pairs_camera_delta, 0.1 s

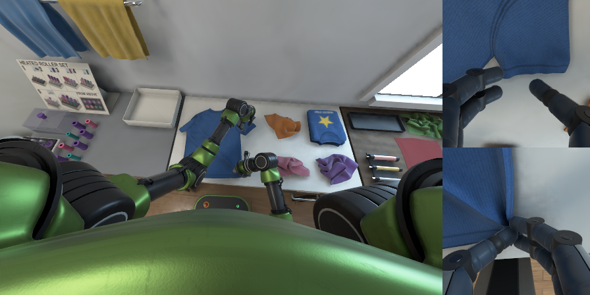R 110 142 801, 0 41 91, 100 8 -3, 0, tips 0 -7 144, 12 2 146, -12 3 146. L 148 -127 875, 11 42 90, 79 -59 18, 27, tips 0 23 146, 12 -22 146, -12 -22 147. Base. Head 3 66. Camera 1600, 0 -41 -91

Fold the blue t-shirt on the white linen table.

R: position x=+0 y=+0 z=+0 grip=+1 thumb thumb_x=+0 thumb_y=+21 thumb_z=-12 index index_x=+0 index_y=-16 index_z=-9 middle middle_x=+0 middle_y=-17 middle_z=-9 | L: position x=+25 y=-13 z=+17 rotation rx=-0.1 ry=-0.2 rz=-2.7 grip=+1 thumb thumb_x=+0 thumb_y=+1 thumb_z=+0 index index_x=+0 index_y=+0 index_z=+0 middle middle_x=+0 middle_y=+0 middle_z=+0
